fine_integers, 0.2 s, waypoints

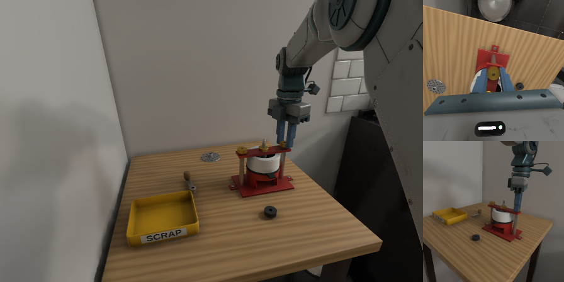R 655 -171 135, 0 0 -100, -96 -29 1, 25. Camera 123 159 407, 90 -18 -41, -22 -98 -4
65464,-17113,13499,25206,-18658,-20,2512

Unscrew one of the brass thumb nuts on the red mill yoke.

65449,-17116,13492,29225,-11370,3,1712
